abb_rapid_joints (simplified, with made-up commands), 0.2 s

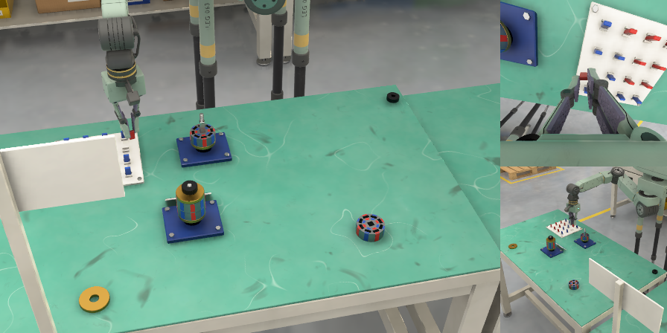R joints 106 108 -91 104 -73 84 -15, 524 -392 78, 0 0 -100, 21 -98 0, 12. Torso joints 618. Base. Camera 1831 -388 1088, -73 16 -67, 21 98 0
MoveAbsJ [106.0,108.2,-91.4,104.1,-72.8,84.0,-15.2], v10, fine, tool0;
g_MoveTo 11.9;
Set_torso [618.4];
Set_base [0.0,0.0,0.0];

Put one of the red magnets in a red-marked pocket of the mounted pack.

MoveAbsJ [105.5,108.2,-89.4,105.3,-72.0,85.7,-23.5], v100, fine, tool0;
g_MoveTo 7.2;
Set_base [-0.2,0.1,0.0];
